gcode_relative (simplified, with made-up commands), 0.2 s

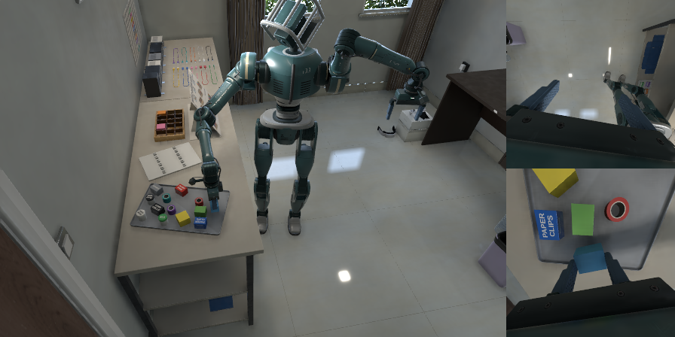R 560 -336 878, 1 0 -100, -96 -27 0, 50. L 313 475 1216, 0 0 -100, 0 -100 0, 110. Base. Camera 1511 -90 1984, -73 -5 -68, -7 100 0

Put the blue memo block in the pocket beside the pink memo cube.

T1 G91 G1 X-9.9 Y-11.2 Z33.4 A0.3 B0.2 C-1.9 S40.1
